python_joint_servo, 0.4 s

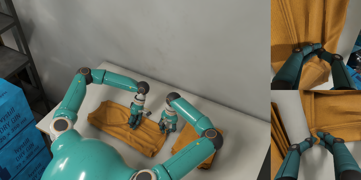R joints 119 51 -83 94 104 -81 -23, 513 -56 28, -9 9 -99, -1 100 9, 0, tips 0 -5 145, 12 10 147, -12 12 145. L joints 120 56 -89 97 -60 89 -116, 433 108 26, -42 1 -91, -91 0 42, 0, tips 0 -2 139, 12 6 141, -12 1 143. Torso joints 352. Camera -362 -589 1327, 55 46 -70, 60 -80 -5
right.servo_j([2.085, 0.892, -1.453, 1.637, 1.809, -1.408, -0.407])
right.gripper.move(0.000)
right.move_thumb(0.000, -0.005, 0.145)
right.move_index(0.012, 0.010, 0.147)
right.move_middle(-0.012, 0.012, 0.145)
left.servo_j([2.099, 0.970, -1.559, 1.696, -1.045, 1.546, -2.029])
left.gripper.move(0.000)
left.move_thumb(0.000, -0.002, 0.139)
left.move_index(0.012, 0.006, 0.141)
left.move_middle(-0.012, 0.001, 0.143)
torso.move(0.352)

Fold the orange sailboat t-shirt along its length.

right.move_thumb(0.000, 0.022, 0.127)
right.move_index(0.012, -0.016, 0.134)
right.move_middle(-0.012, -0.008, 0.136)
left.servo_j([2.113, 0.995, -1.553, 1.757, -1.068, 1.519, -1.991])
left.gripper.move(0.024)
left.move_thumb(0.000, 0.025, 0.144)
left.move_index(0.012, -0.021, 0.148)
left.move_middle(-0.012, -0.023, 0.148)
